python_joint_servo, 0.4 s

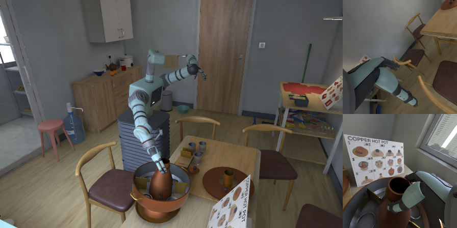R joints 49 52 54 63 47 -104 48, 512 -708 999, 38 24 -90, 53 -85 0, 51, tips 13 6 105, 18 68 106, 4 72 105. L joints 125 16 88 123 35 145 9, 350 445 1128, 0 0 -100, -100 9 0, 81, tips 13 10 103, 18 -89 104, 3 -90 105. Torso joints 206. Base. Camera 876 -1447 1658, -36 83 -42, 92 39 -1
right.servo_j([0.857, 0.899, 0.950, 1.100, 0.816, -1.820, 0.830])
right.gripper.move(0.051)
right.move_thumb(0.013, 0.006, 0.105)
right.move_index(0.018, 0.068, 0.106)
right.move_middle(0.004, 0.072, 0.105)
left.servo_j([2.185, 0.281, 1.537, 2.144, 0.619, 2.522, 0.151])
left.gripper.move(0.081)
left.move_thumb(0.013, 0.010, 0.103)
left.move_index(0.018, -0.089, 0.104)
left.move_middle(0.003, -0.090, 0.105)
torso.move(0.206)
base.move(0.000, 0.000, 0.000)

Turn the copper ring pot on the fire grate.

right.servo_j([0.861, 0.902, 0.951, 1.101, 0.818, -1.829, 0.833])
right.gripper.move(0.033)
right.move_thumb(0.017, 0.051, 0.090)
right.move_index(0.017, 0.038, 0.097)
right.move_middle(0.004, 0.052, 0.101)
